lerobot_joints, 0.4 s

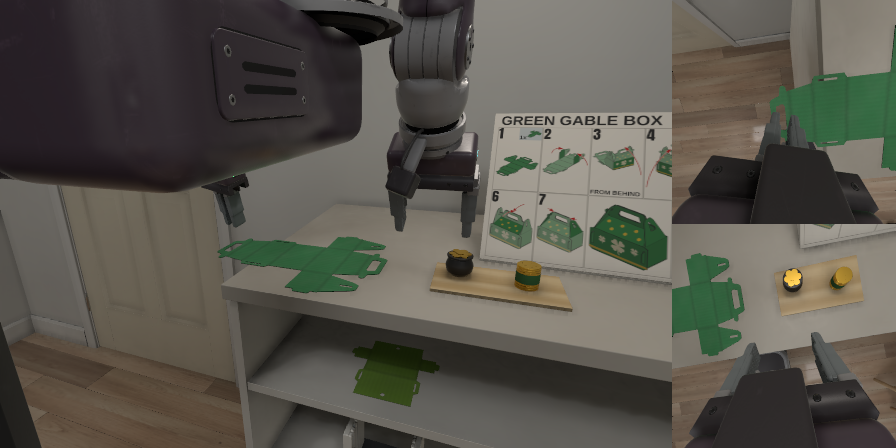R joints 27 -7 82 111 -22 -33 -5, 296 -259 139, 46 -1 -89, -1 -100 0, 75. L joints -4 28 68 71 0 -2 -14, 442 160 65, 26 -2 -97, -30 -95 -6, 14. Torso joints 842. Base. Camera -196 -304 290, 89 33 -30, 34 -94 -2
{"right_j1.pos": 26.9, "right_j2.pos": -6.9, "right_j3.pos": 81.9, "right_j4.pos": 111.0, "right_j5.pos": -21.7, "right_j6.pos": -32.9, "right_j7.pos": -5.3, "right_grip.pos": 80, "left_j1.pos": -4.3, "left_j2.pos": 27.6, "left_j3.pos": 67.9, "left_j4.pos": 71.1, "left_j5.pos": -0.2, "left_j6.pos": -1.6, "left_j7.pos": -13.7, "left_grip.pos": 15, "t1.pos": 842.3, "forward.pos": 0.0, "left.pos": 0.0, "turn_left.pos": 0.0}

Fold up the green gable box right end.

{"right_j1.pos": 5.9, "right_j2.pos": -0.2, "right_j3.pos": 78.9, "right_j4.pos": 109.4, "right_j5.pos": -3.2, "right_j6.pos": -28.6, "right_j7.pos": -2.3, "right_grip.pos": 80, "left_j1.pos": -8.4, "left_j2.pos": 22.9, "left_j3.pos": 75.2, "left_j4.pos": 71.9, "left_j5.pos": -3.2, "left_j6.pos": -14.2, "left_j7.pos": -19.5, "left_grip.pos": 15, "t1.pos": 842.7, "forward.pos": 0.0, "left.pos": 0.0, "turn_left.pos": 0.0}
